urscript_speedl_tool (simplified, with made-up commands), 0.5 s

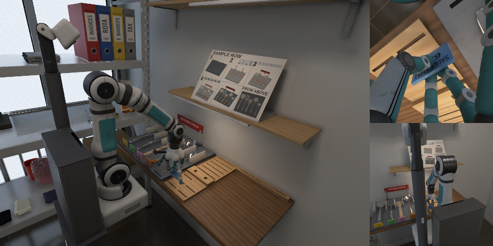R -20 684 894, 0 100 0, 75 0 66, 2, tips 0 -9 146, 94 -31 143, 6 7 148, -6 7 147, -97 -31 142. Base. Camera 748, 2 41 91, 100 -6 0

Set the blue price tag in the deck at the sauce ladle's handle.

speedl(in_tool([0.157, -0.050, 0.015, 0.00, 0.00, 0.00]), a=5)
rq_move(255)
set_thumb([0.000, 0.000, 0.000])
set_index([0.000, 0.000, 0.000])
set_middle([0.000, 0.000, 0.000])
set_ring([0.000, 0.000, 0.000])
set_little([0.005, 0.002, 0.004])
set_base([0.000, 0.000, 0.000])
